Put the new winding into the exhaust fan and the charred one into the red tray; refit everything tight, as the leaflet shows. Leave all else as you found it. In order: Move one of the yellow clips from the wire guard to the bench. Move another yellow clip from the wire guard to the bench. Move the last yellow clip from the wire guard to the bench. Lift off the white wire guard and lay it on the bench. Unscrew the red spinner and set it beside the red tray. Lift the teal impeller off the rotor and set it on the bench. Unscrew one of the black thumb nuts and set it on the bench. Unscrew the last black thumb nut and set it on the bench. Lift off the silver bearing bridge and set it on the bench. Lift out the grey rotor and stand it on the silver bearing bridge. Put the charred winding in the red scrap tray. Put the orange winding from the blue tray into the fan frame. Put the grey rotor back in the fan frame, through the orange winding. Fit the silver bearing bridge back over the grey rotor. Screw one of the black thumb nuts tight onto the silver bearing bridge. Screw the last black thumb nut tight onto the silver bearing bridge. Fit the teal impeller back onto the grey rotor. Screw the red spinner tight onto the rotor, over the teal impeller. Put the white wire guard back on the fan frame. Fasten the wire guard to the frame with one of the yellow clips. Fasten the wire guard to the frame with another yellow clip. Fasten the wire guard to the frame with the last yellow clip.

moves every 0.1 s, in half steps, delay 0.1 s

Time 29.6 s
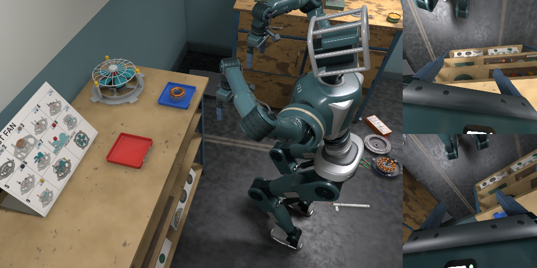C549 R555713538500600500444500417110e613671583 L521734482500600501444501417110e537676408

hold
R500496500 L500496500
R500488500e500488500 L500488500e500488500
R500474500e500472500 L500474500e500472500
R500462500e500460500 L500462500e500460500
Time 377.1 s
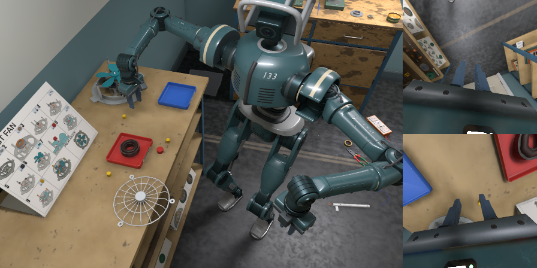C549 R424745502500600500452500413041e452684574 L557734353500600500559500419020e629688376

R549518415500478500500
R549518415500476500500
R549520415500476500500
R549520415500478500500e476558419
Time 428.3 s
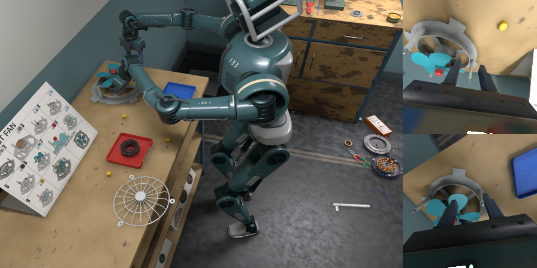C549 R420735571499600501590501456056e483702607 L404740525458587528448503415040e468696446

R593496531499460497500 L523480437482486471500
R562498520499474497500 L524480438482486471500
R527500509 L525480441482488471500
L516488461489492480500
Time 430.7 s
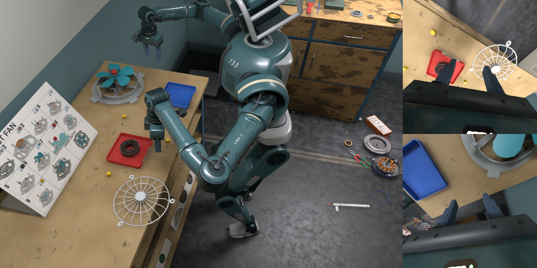C549 R437735577500600500408500539056e497698619 L457728432491600500502501400060e506691373

R500500500500388500500 L562492402500482496500
R500500500500388500500 L563492403500484496500
R500500500500388500500 L563492403500484496500
R500500500500388500500 L562492402500484496500
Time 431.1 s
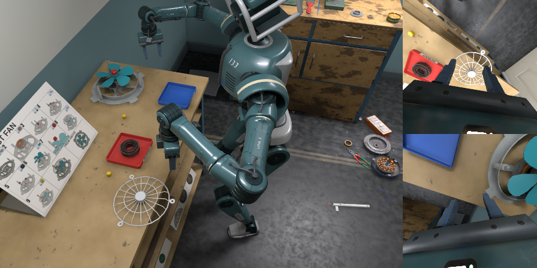C549 R437735577500600500408500461056e497698619 L470726411494600500515501401060e529688364

R500500500500394500500 L561492403500484496500
R500500500500432500500 L561492403500484496500
R500500500500474500500 L562492402500484496500
R500502500500496500500 L562490402500484496500e586492515
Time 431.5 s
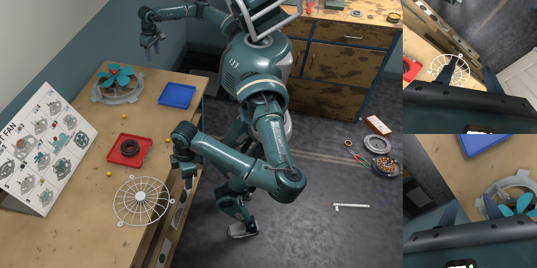C549 R437735577500600500454500411056e497698619 L483724391497600500526501403060e553684363

L558492409500484496500
L536496442
R500500500 L515500479499496497500
hold
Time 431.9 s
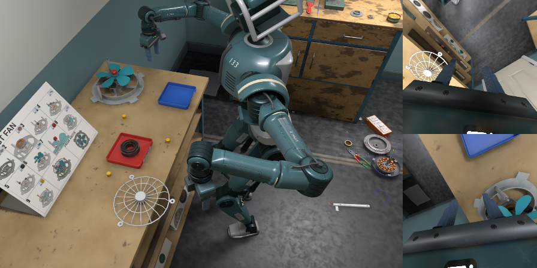C549 R438735577500600500456500410056e497698619 L494723373499600501536501407060e568683366

hold
hold
B500500501
B500500506
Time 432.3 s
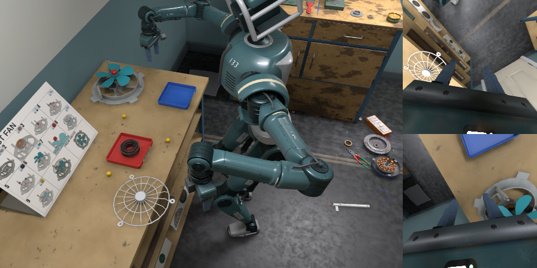C549 R437735577500600500456500410056e497698619 L494723373500600500536500407060e568683366

B499501516
B498502529
B498503540
B497504551
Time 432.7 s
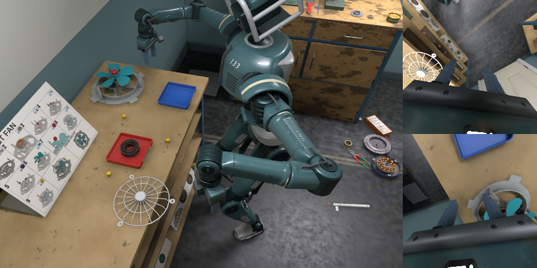C549 R434735570500600499461500408056e492698616 L502723369500600500541500409060e574683366

B497505560
B496505568
B496505574
B495505578
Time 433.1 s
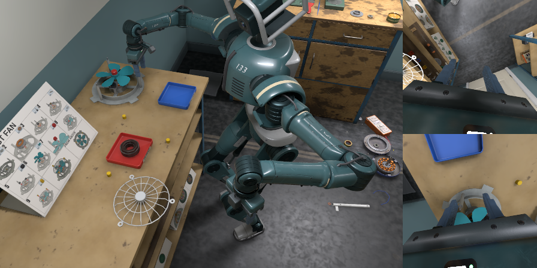C549 R424735545500600500478500402056e475698603 L527723360500600500557500418060e597683369

B496505581
B496506582
B496506581
B495506577
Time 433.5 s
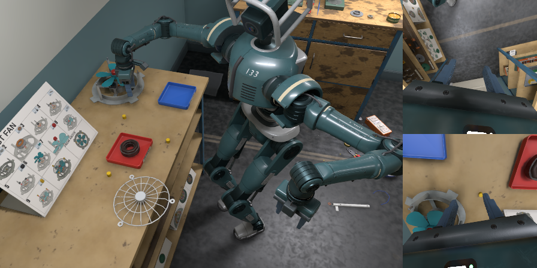C549 R419735511500600500501500400056e455698580 L562723356500600500574500433060e627683381

B495505572
B496504565
B497504557
B498503548
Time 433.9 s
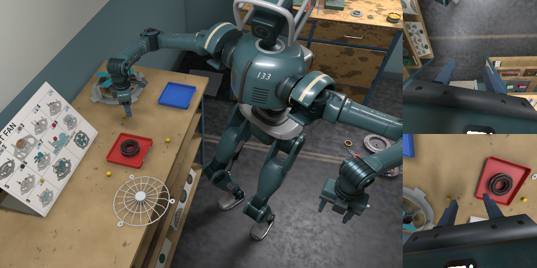C549 R421735482500600500521500402056e442698555 L592723358499600500586500450060e652683397

B498503537
B499502525
B499501513
hold
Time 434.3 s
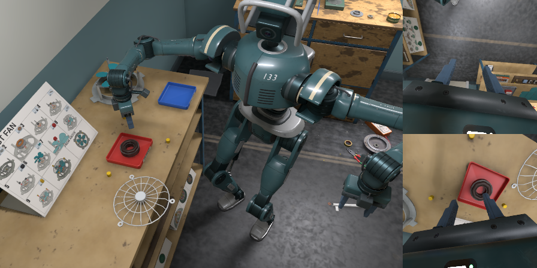C549 R424735468500600500531500405056e437698541 L607723362499600500591500458060e664683408

hold
hold
R500500500
hold
hold
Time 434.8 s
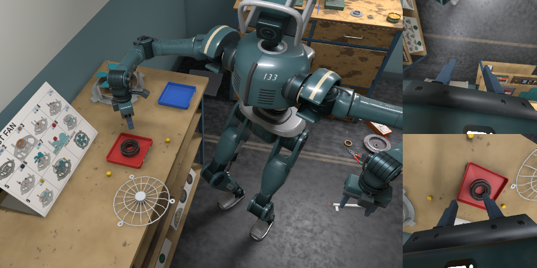C549 R424735468500600500531500405056e437698540 L607723362500600500591500459060e665683408

R507510460500512500500
R516520421500524500500
R519526400500530500500
R518526402500532500500
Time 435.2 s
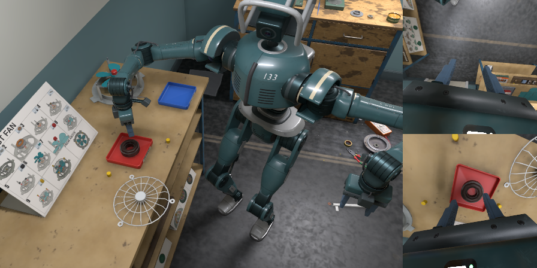C549 R426737458501600500521500402056e436700533 L607723362500600500591500459060e665683409

R519526404499532502500
R520526403499530502500
R520526403499530502500
R520526403500530500500
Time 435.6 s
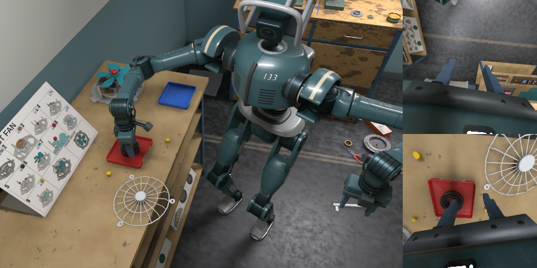C549 R429743437500600500498500400056e436703513 L607723362500600500591500459060e665683409

R517526403500532500500
R518526402499532502500
R518526397499530502500
R521528396499530502500
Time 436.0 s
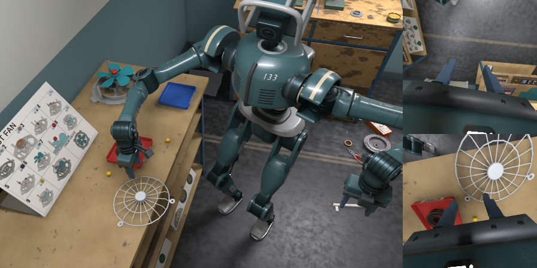C549 R433748417500600501475501403056e442705493 L607723362500600500591500459060e665683408

R517532408499530502500
R512534428499528502500
R507532460499518502500
R502528485
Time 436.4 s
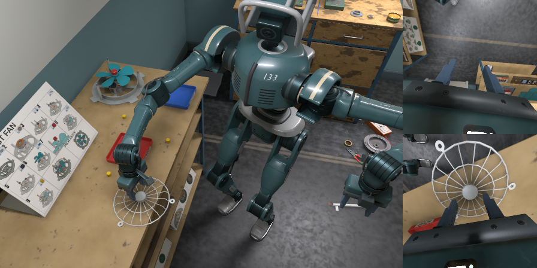C549 R437755400500600501456501410056e453703474 L607723362500600500591500459060e665683408

R498518499
hold
hold
hold
R502508504498502499500
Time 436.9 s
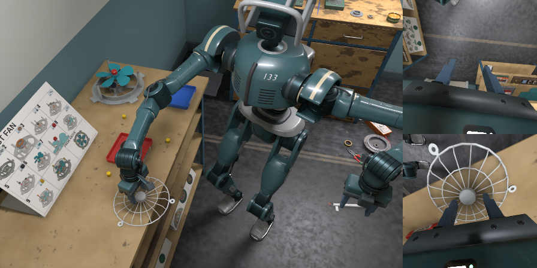C549 R437758399500600501455500411056e455704472 L607723362500600500591500459060e665683408

R506518506498502499493
R506522506
R502520501
R500514500
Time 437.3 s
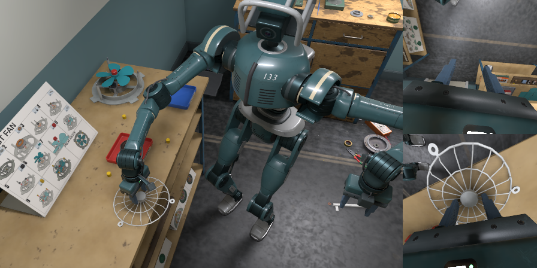C549 R437761400500600500454500411049e454706473 L607723362500600500591500459060e665683409

R500508500
hold
hold
R500500500500500500460
R500500500500500500460
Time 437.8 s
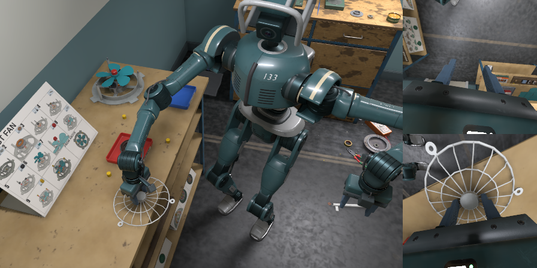C549 R437763400500600500455500411049e455707473 L607723362500600500591500459060e665683409

R500500500500500500460
R500500500500500500460
hold
R500494500
R500482500
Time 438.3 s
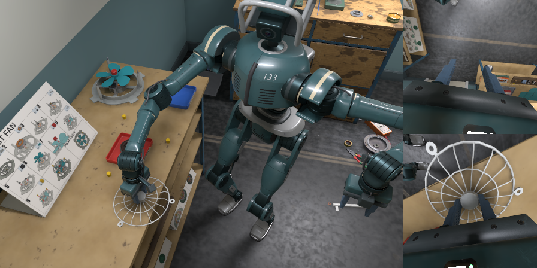C549 R437763400500600500455500411039e454707473 L607723362500600500591500459060e665683409

R498450508
R494426518
R487426539
R482446559
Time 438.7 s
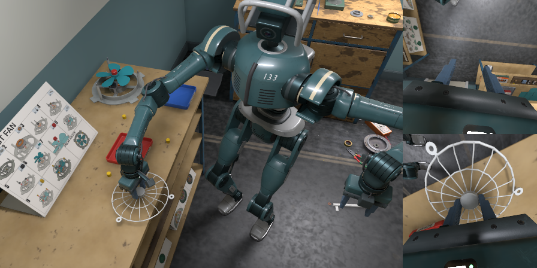C549 R437754402500600500455500411039e452704476 L607723362500600500591500459060e665683408

R475464578
R474474589e458510584
R473480598
R471482601
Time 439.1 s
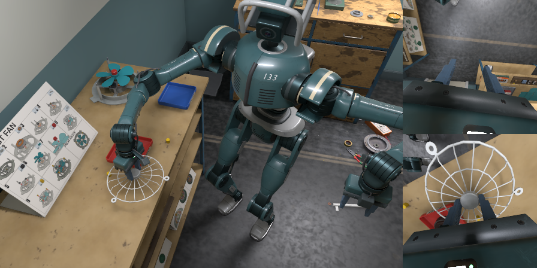C549 R432745416500600499455499411039e443703490 L607723362500600500591500459060e665683409

R470482600
R470482600
R471484599
R472484600
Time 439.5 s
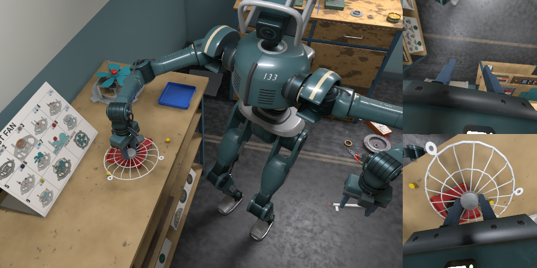C549 R426741437499600499455499411039e437704510 L607723362500600500591500459060e665683409

R472482600
R471482599
R471482599
R471482599
